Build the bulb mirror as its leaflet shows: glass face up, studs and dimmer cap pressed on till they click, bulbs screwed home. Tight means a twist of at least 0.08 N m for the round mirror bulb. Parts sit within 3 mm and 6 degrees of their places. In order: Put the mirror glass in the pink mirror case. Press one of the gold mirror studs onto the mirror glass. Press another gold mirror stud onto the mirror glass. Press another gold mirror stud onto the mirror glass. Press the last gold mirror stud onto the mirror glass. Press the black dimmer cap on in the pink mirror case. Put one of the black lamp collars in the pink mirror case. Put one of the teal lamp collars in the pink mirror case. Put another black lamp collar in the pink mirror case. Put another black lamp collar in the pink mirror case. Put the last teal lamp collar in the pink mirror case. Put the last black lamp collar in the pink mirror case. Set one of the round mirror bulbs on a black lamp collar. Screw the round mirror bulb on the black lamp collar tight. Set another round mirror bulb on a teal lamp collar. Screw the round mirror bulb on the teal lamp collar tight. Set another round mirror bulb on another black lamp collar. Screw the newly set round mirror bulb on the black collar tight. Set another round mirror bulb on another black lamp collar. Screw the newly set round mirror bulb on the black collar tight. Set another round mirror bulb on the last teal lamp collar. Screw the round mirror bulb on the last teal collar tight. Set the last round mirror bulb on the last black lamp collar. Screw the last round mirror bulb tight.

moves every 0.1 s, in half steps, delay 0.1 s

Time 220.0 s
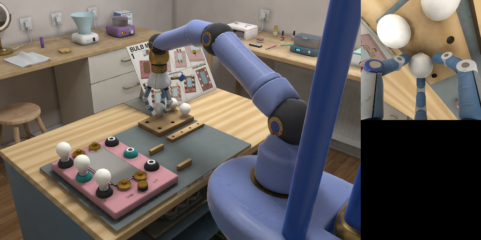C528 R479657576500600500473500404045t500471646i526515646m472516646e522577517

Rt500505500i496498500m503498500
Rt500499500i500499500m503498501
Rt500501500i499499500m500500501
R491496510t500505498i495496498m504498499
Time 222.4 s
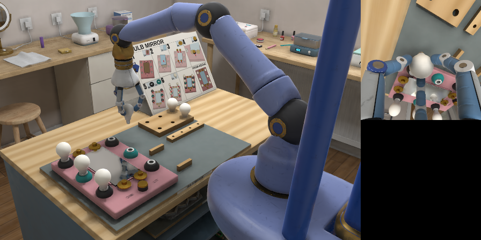C528 R451641534501600500573499432038t500474647i524514647m475514646e515560502

R455504449498462500500i492495497e510452460
R455506451500466500500m506496498
R458510454500470502500m507495498
R466516467498480502500m506496498
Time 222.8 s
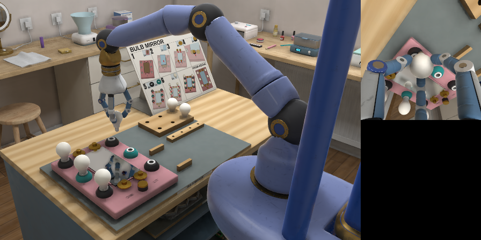C528 R443642523501600500588500453038t500474647i524514647m475514646e510560498

R479520483498488500500
R487514494e527462490
Re531456491
hold
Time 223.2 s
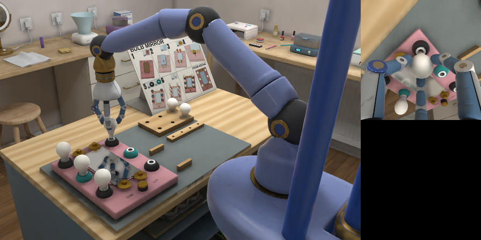C528 R441645519501600500591499458038t500474647i524514647m475514646e509562498

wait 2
R493500505
hold
R491498508
hold
